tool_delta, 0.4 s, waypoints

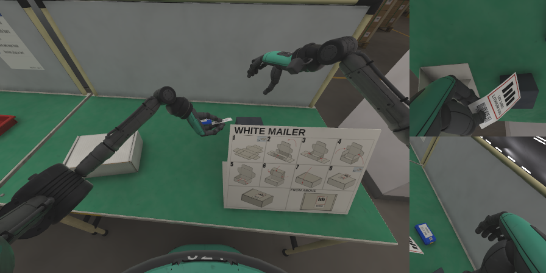R 186 280 495, -19 94 28, -54 -34 77, 68, tips 15 5 124, 21 88 125, 4 89 125, -12 89 122, -28 91 109. L 53 399 423, 93 17 33, 3 -92 39, 0, tips 16 -43 123, 21 -55 126, 4 -52 125, -12 -47 122, -28 -49 109. Base. Head 0 46. Camera 577, 0 75 66, 100 0 0

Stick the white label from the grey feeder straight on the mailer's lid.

R500500500500500500499t500500500i500500500m500499500l500499500 L527501414506497491501t501489495i500507498m500505498r500500500l500499500 B499500500 E500500
